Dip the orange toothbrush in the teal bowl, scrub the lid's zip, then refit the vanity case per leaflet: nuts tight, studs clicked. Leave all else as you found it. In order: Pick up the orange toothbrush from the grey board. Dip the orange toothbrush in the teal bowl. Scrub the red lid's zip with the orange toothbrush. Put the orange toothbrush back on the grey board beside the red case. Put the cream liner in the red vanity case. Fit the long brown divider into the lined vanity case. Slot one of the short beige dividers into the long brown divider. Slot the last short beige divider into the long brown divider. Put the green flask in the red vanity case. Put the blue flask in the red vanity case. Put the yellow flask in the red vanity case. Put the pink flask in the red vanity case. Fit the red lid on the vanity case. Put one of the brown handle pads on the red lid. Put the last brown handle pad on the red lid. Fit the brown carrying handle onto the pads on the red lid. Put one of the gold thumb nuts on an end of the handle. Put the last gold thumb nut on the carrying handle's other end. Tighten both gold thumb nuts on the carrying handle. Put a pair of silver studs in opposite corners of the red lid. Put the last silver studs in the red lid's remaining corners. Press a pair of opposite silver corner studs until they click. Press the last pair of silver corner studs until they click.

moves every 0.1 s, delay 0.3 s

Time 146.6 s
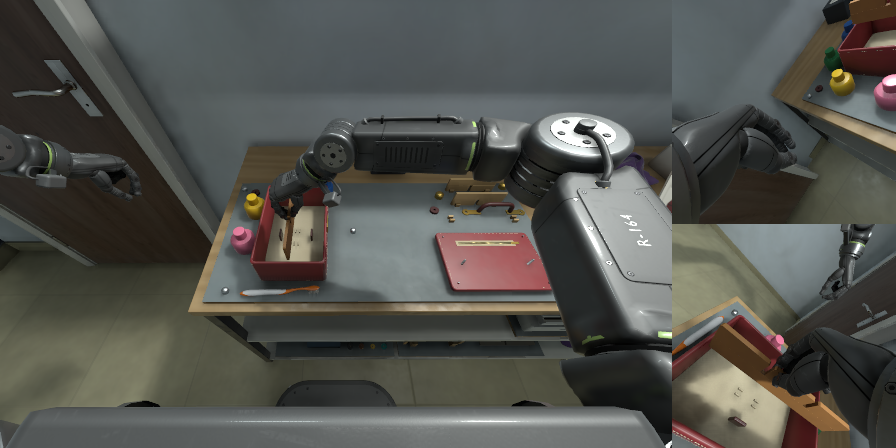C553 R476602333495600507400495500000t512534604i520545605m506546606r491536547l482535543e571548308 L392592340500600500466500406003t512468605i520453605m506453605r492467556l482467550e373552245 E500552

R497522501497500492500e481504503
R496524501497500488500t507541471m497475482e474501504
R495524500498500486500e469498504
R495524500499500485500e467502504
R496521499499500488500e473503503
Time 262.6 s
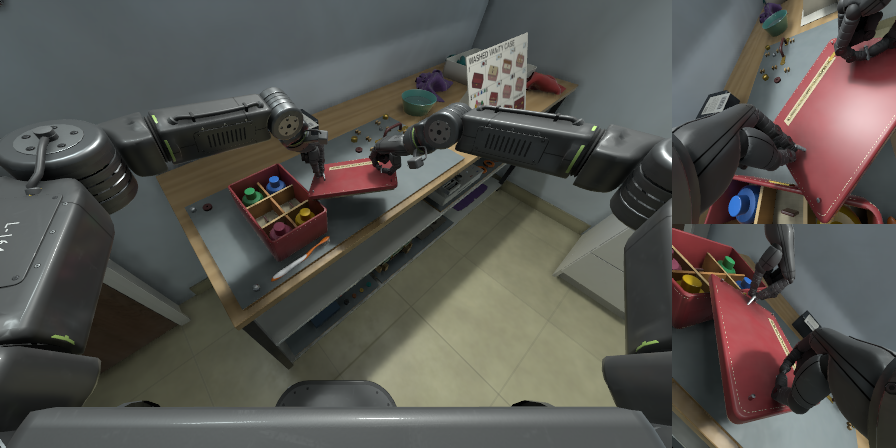C553 R529602370492599510425487565000t514531591i516545592m505536557r492534551l482534546e598547296 L489603369510598482472485405000t513465604i520458606m505458605r492465551l482466547e422549305 E500552

R491504493506500506500 L491497493506499505500
R491504494506499505500 L492497493506499505500
R493503495 L494498495
L496499497502500502500
R498499498501500501500
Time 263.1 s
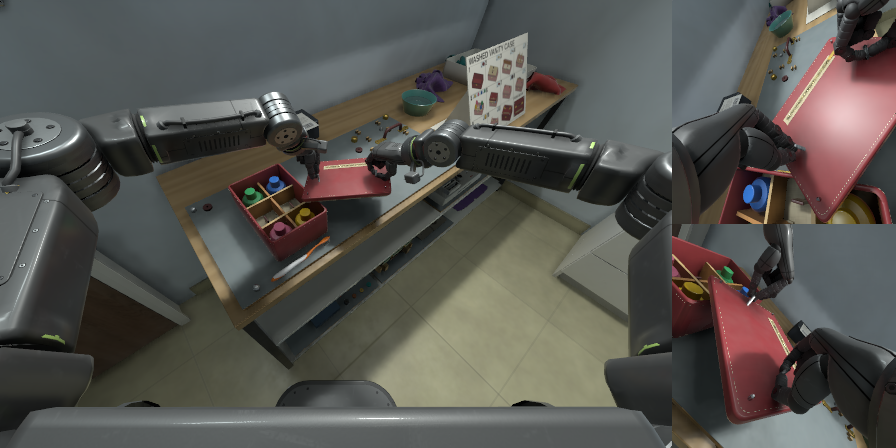C553 R526604368483597519427475563000t514531591i516545592m505536557r492534551l482534546e601550294 L486602367503600491474492404000t513465604i520458606m505458605r492465551l482466546e418546304 E500552

L499499499
hold
hold
R494499496 L494499497500501500500
R488500494500501500500 L488499496
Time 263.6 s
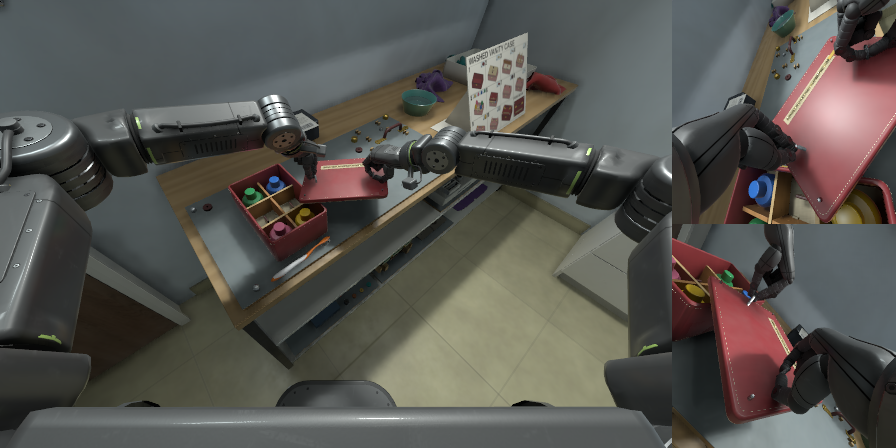C553 R524605368481596522427472562000t514531591i516545592m505536557r492534551l482534546e601551293 L485602367500600493474493404000t513465604i520458606m505458605r492465551l482466546e417545303 E500552

R482500492500502501500 L482500495500502501500
R480500491 L480500495
R480500491500502501500 L480500495499502501500
R481500491500502501500e492502506 L481499495499502501500
R481500491500503501500 L482499494499502501500
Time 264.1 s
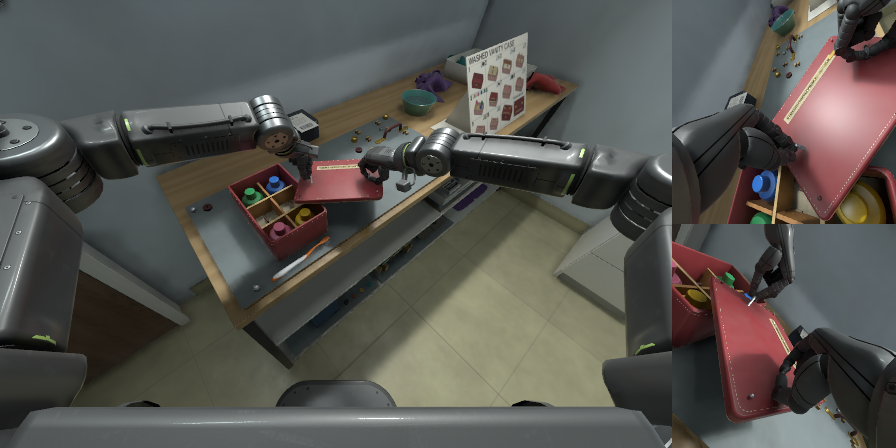C553 R521605366481596522428471563000t514531591i516544592m505536557r492534551l482534546e600551294 L481602366500600493473493404000t513465604i520458606m505458605r492465551l482466546e414545302 E500552

R480500491 L482499494500502501500e487498492
R480500491500502501500 L481500495500503501500e489498493
R481500491499503500500 L481500495
R481500490499504500500 L481500496500504500500
R480500490498505499500 L481499496500505500500
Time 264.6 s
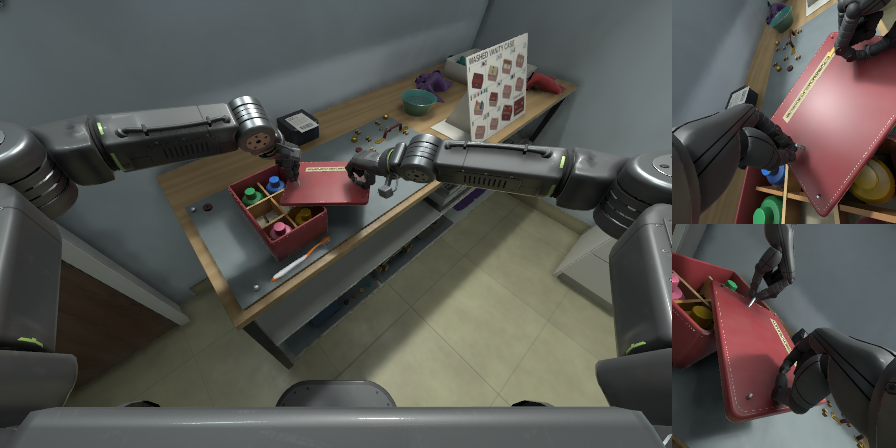C553 R512606363481596522430471565000t514531590i516544592m505536557r492534551l482534546e597552296 L473602364498600493470492405000t513465604i520458606m505458605r492465551l482466546e408545298 E500552

R480500489497507498500 L481500497501507500500
R479501487496509497500 L481500498502509500500
R479500487496511497500 L481500499502510499500
R478500486496512497500 L481500500502511499500
R478500486496512497500 L481500501502511499500
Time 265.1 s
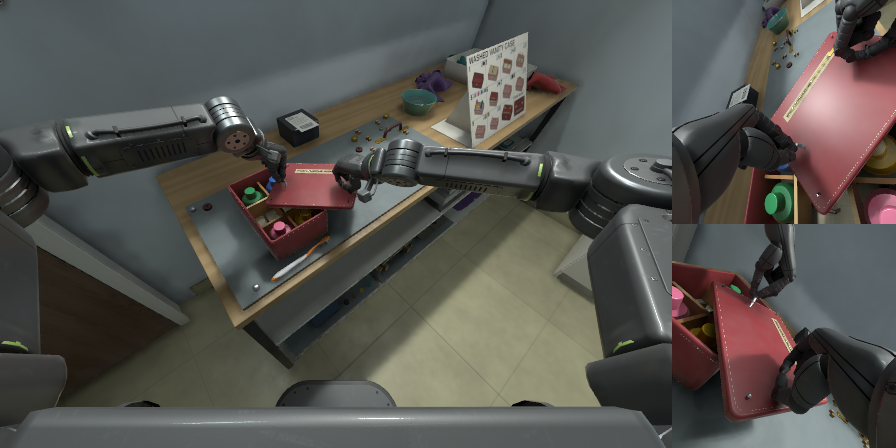C553 R504606359483597520435474571000t514531590i516544592m505536557r492534551l482534546e593555299 L465602363497600494463493407000t513465604i520458606m505458605r492465551l482466546e402545294 E500552

R478501486496512497500 L482501501502511499500
R478501487496512498500 L482501501502511499500
R478500487496512498500e471499511 L483501501502512499500
R480500487496512498500 L484500501502512499500
R481500487496513498500 L487499502501513499500
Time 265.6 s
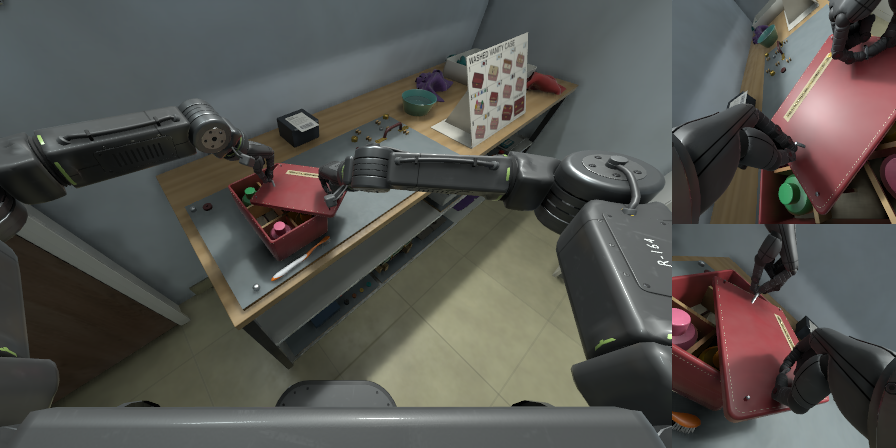C553 R496606354491598516447482583000t514531590i516544591m505536557r492534551l482534546e585558303 L457603364498600497449496414000t513465604i520458606m505458605r492465551l482466546e397547290 E500552

R483500487497513499500 L489499503501513499500
R484500488497513499500 L491499504501513499500
R484500488497513499500e471493507 L492499504501513499500
R483500489497513499500e471487506 L492500504501512499500e502505504
R483500489498513499500t501503499i500498499e468481506 L493500503501512499500
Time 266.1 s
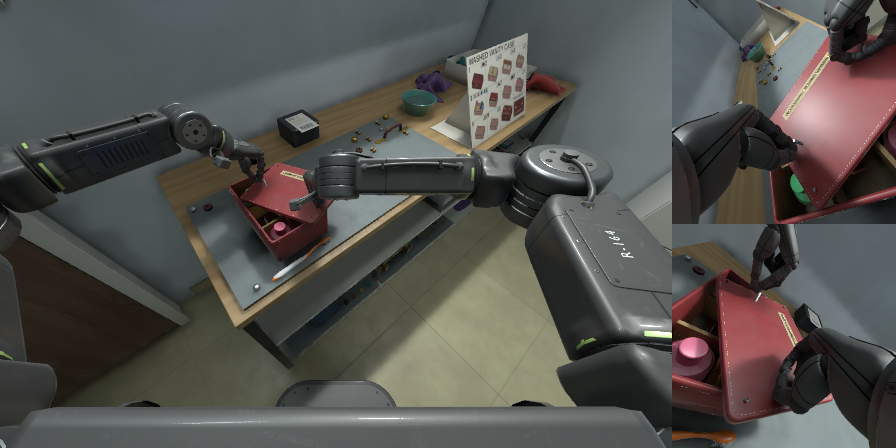C553 R487607349496599512463488592000t514531590i516543591m505536557r492534551l482534546e574558307 L451603365499600499434499425000t513465604i520458605m505458605r492465551l482466546e394550287 E500552

R484499489499512500500e469481505 L493499504501512500500
R486500490500511500500i500499500e472486503 L494500503500511500500
R488499492500510500500t501502500e476490502 L495499502500510500500
R492499494t501501500e483494501 L498499501e504500504
Rt501502500 Le503501503
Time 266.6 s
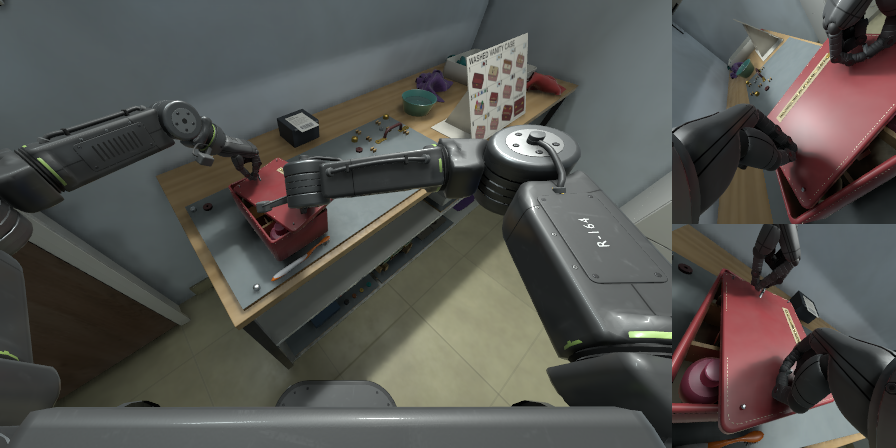C553 R480607344498600509481491598000t514532590i516542590m505536557r492534551l482534546e562553310 L447603367500600500421500439000t513465604i520458605m505458605r492465551l482466546e395552288 E500552

hold
L501498499
hold
hold
hold
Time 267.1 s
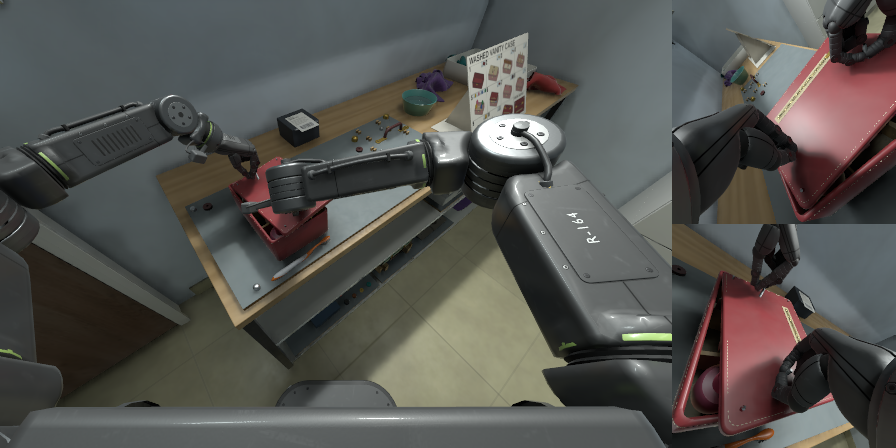C553 R477607343499600509488491599000t515532591i516543591m505536557r492534551l482534546e556550310 L446603368500600500417500444000t513465604i520458605m505458605r492465551l482466546e396552289 E500552

R501500500
R502500501 L502499499
hold
hold
hold
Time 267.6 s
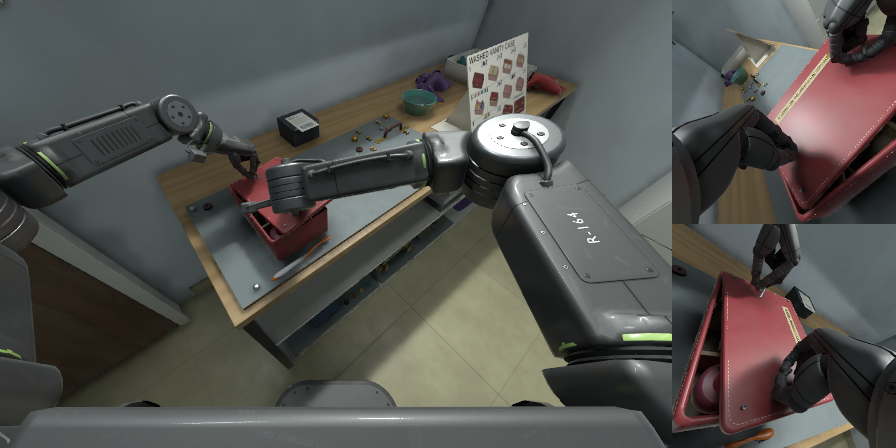C553 R477607343499600509488491599000t515531591i516543591m505536557r492534551l482534546e556550310 L446603368500600500417500444000t513465604i520458605m505458605r492465551l482466546e396552289 E500552

hold
R501500499i500498499e498496500 L501494499
Rt500501500i500499500e496493500 L501488499
Rt500499500i500501500 L501482499t500499500i500499500m500498500r500500501l500500501
R501499499t500498500e495491500 L501478499t500507500i501490501m500491500r500501502
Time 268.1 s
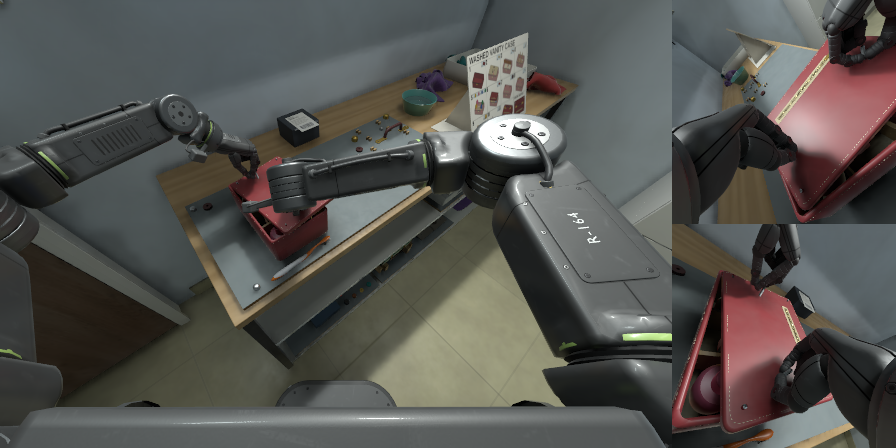C553 R478607343499600509488491599000t515531591i516544591m505536557r492534551l482534546e556550310 L446603368500600500417500444000t513465604i520458605m505458605r492465551l482466546e396552289 E500552

Rt500498500i500502500e497488499 L501475499t500511500i501487500m500487500r500502503l500500502
R501498499t500497500i499503500 L501475499t500511500i500486500r500501503
R501493499t500495500i499508500m500500501r500500501l500500501e496482498 L501483498i500493499
R502486499t500499499i499504500m500500502r500500502l500499502e496478498 L501489499l500500501
R503480500499501500500t500495499i499507500m500499503r500499503e498475497 Lm500499500r500499501
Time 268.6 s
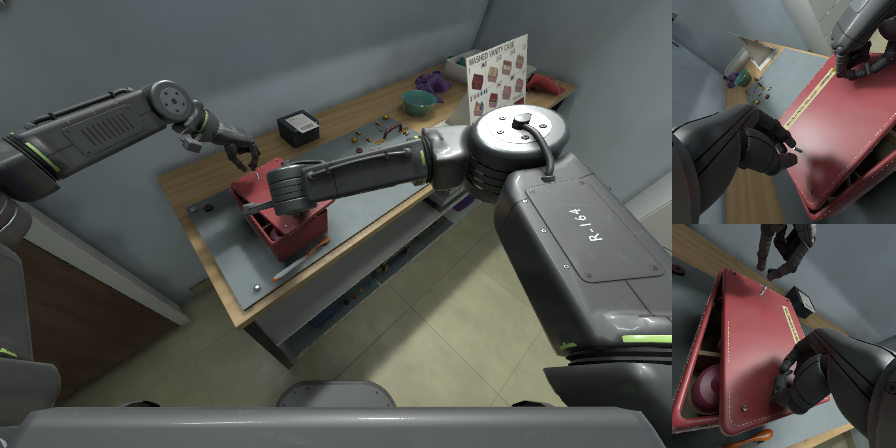C553 R478608343499600509488491599000t515529592i516545592m505536557r492534551l482534546e555546310 L446595368500600500417500444010t513472604i520449606m505449605r492467553l482466548e396549289 E500552

R507479501t499493499i499508500m500499503r500500503l500499502e501474496
R518484506498503499500t499494500m500500502e509476495 Ll501501501
R530490510497505499500m500501503r500500502l500500501e517484496
R538496513496507500500m500501502l500500501e525493497
R540499513496508500500l500500502e528497497
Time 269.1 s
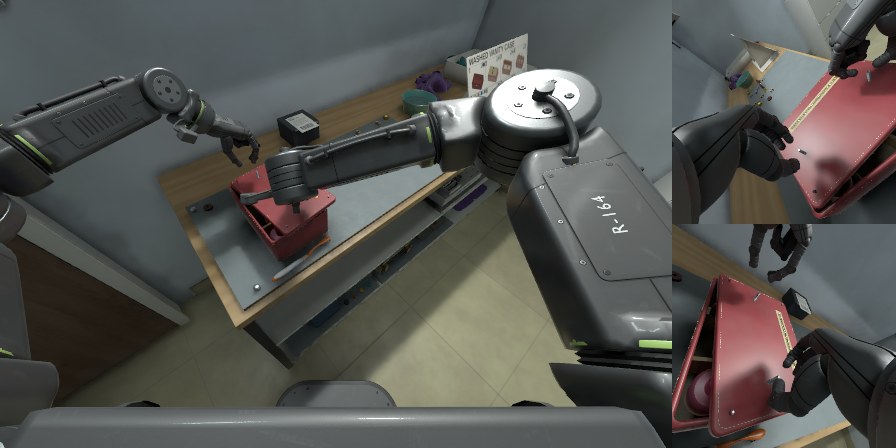C553 R479602343499600508489492599011t514522591i514556592m505535560r492534554l482533548e554538309 L446592368500600500417500444019t513477604i520444605m505445605r492466555l482466549e396548289 E500552

R538503513496507500500e525500497
R535506511497506499500
R531510510497506499500
R527511508498505500500
R519508506
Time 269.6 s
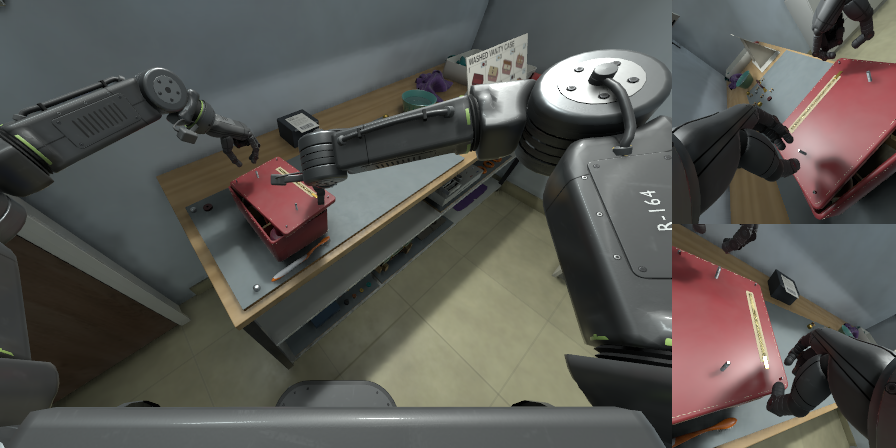C553 R494601349500600503498497600015t514520591i514558592m505536562r492534555l482532550e564533307 L446592368500600500417500444019t513477604i520444605m505444605r492466556l482467550e396548289 E500552

R510504502499502500500
hold
R501500499
hold
hold
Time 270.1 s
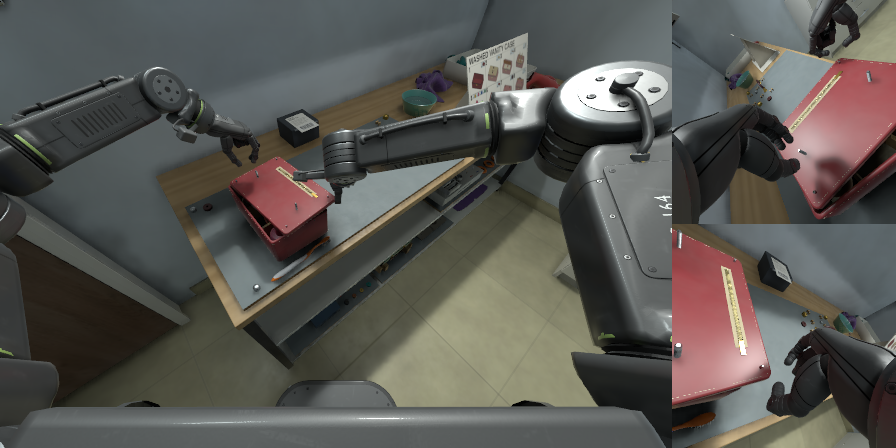C553 R502604352500600500504500600015t514520591i514558592m505536562r492534555l482533550e570535307 L446592368500600500417500444019t513477604i520444605m505444605r492466556l482467550e395548289 E500552

R500504499500498500500 L496504496t500495500i500504500m500505500
R499509499500497501500 L491509493500500501500
R498513499500497501500 L487512491t500495500i500504500m500505500
R498513500501497501500 L486514491t500495500i500504500m500505500
R497511500501497500500 L491516493i500504500
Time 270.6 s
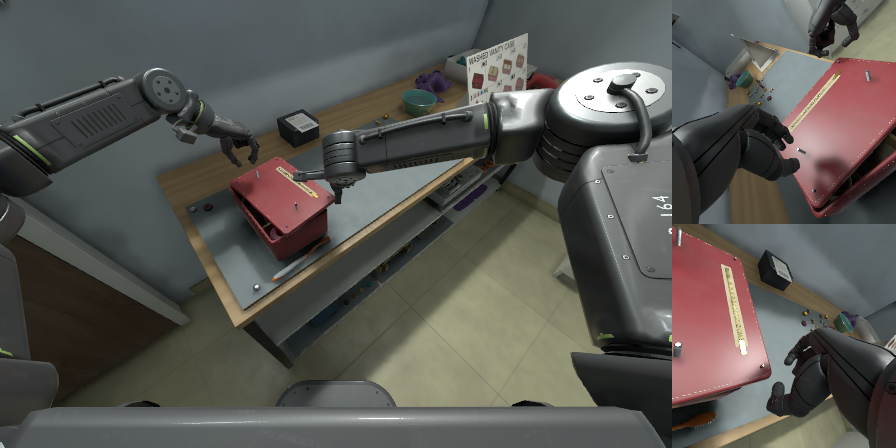C553 R502605352501600500503500600015t514520591i514558592m505536562r492534555l482533550e570535307 L446593367500600500417500444016t513475605i520446605m505447605r492466556l482467550e395548288 E500552

R496509499 L495519496t500496499i499502500m500502499r500500499
R497505499 L499519498t500499500i500501500m500501500r500501500
L500518499i500501500
R499500499 L501514499
R498499499 L502509499
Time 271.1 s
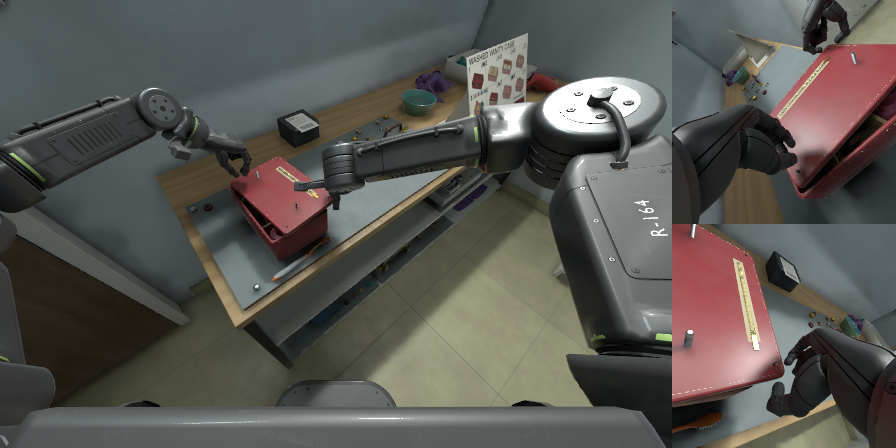C553 R500610352500600500499500600015t514520591i514558592m505536562r492534555l482533550e570539308 L441600365500600500417500444004t513468604i520451605m505452605r492466555l482467550e392551285 E500552

R498499498 L501505499r500499500
R497499498
R497499496500501501500 L500501499
R497500494500502501500 L500501498
R497500492500503500500 L499501498
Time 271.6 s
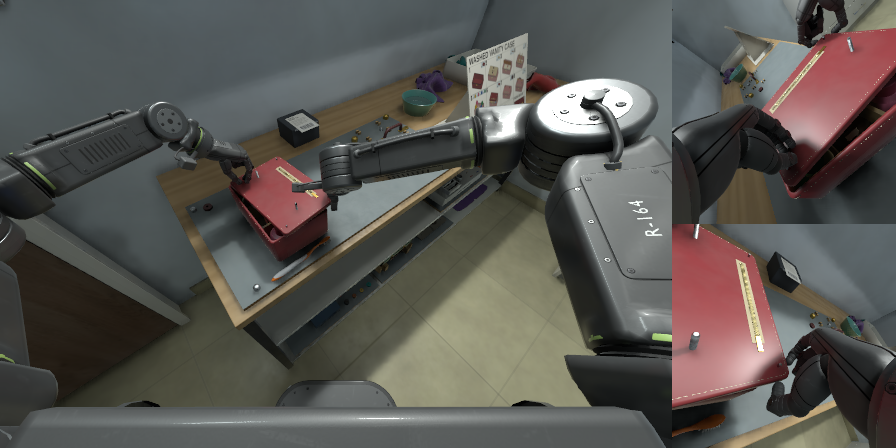C553 R499610352500600500499500600015t514520591i514558592m505536562r492534555l482533550e568539308 L441605365500600500417500444004t513469605i520452605m505453605r492466556l482467550e392554286 E500552

R496500492500504500500e492498501 L498500498
R496500492500504500500
R496500491500504500500 L498500499
R496500491500503500500
R496500491500503500500 L498500499
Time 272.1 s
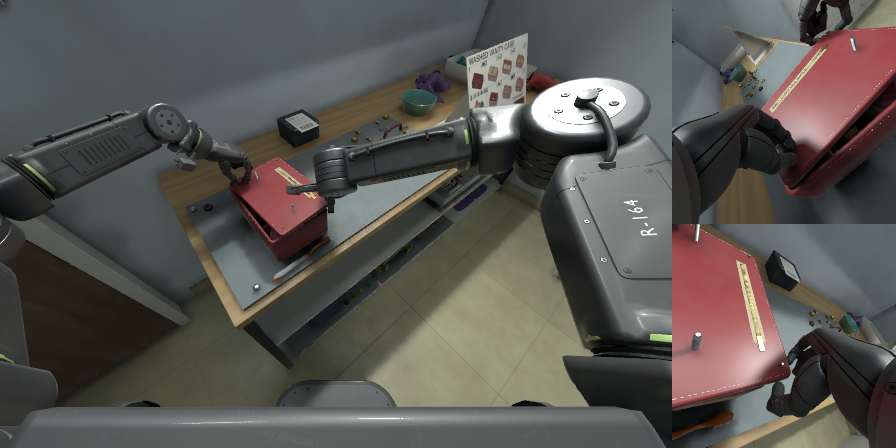C553 R498610350500600500503500600015t514520591i514559592m505536562r492534555l482533550e567539308 L440605365500600500417500444003t513469605i520453605m505453605r492466556l482467550e392554285 E500552

R496500492500503500500
R496500492500503500500 L498499498
R496500493500503500500 L498499498i500499501
R495500494 L497499497
R496500497 L497499498
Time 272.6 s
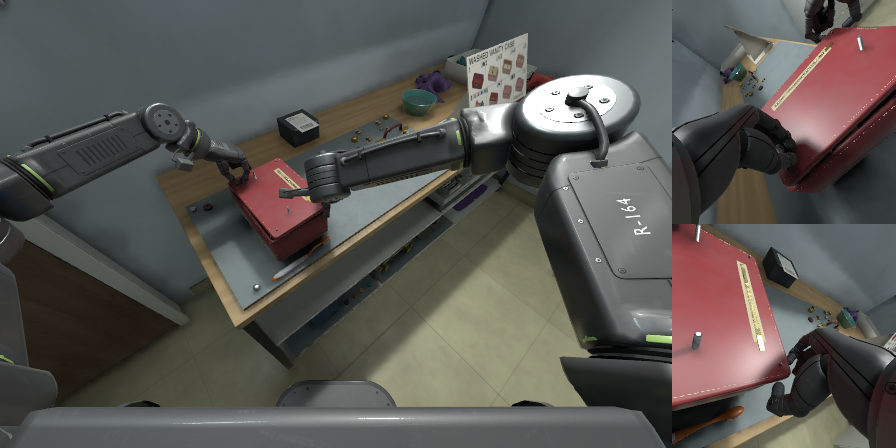C553 R496610347500600501508500600015t514520591i514559592m505536562r492534555l482533550e564539308 L439606365500600500417500444003t513469605i520453605m505453605r492466556l482467550e392554285 E500552

R497500500 L497499500i500501500
R498499501 L497499501
R498499501 L498499502
R498499501 L498499502
R498499501 L499499501
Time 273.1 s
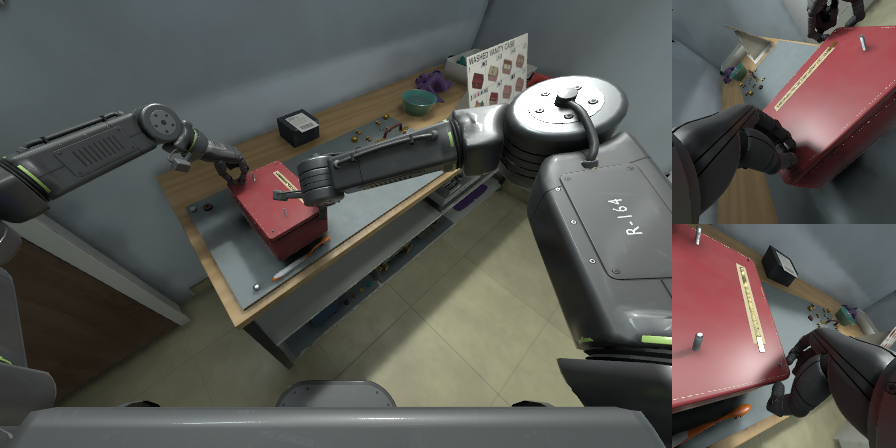C553 R494611345500600500510500599015t514520591i514559592m505536562r492534555l482533550e562539309 L438605365500600500417500444004t513469605i520452606m505453605r492466556l482467550e391554284 E500552

Ri500499499
hold
R503499499
R507499499t501501499
R509497498 L502498499
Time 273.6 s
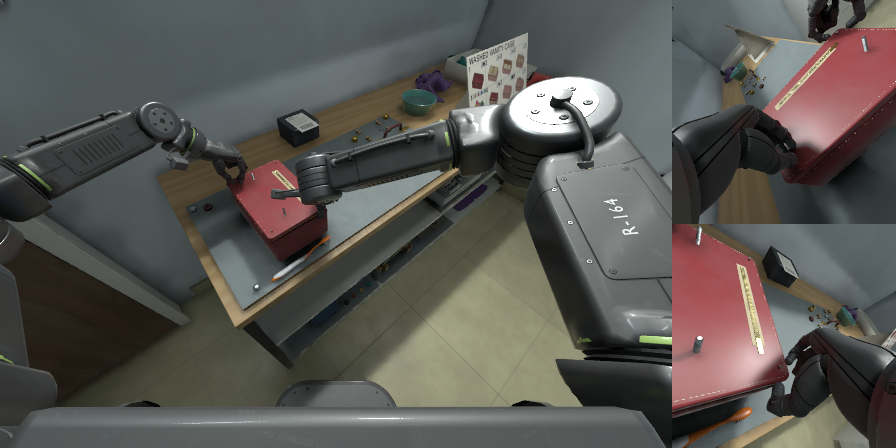C553 R493611346500600500510500600016t513519591i514559592m505536562r492534555l482533550e561539309 L437605365500600500417500444003t513469605i520453606m505453605r492466556l482467550e392554285 E500552

R510496498 L502497499
R508492498e504490498 L502492499
R506488499e501484497 L501488499
R503483499e498479496 L501484498
R501482498e498481496 L501482498
